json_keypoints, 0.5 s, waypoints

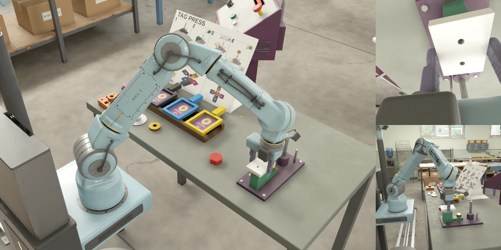R 398 -401 101, 0 -1 -100, 0 100 -1, 52. Base. Camera -394 -836 952, 56 55 -62, 70 -72 0
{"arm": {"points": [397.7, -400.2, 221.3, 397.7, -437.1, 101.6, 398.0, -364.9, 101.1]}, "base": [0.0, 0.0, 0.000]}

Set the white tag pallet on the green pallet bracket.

{"arm": {"points": [397.2, -400.2, 205.0, 397.4, -432.5, 85.1, 397.7, -368.9, 84.9]}, "base": [0.0, 0.5, 0.000]}
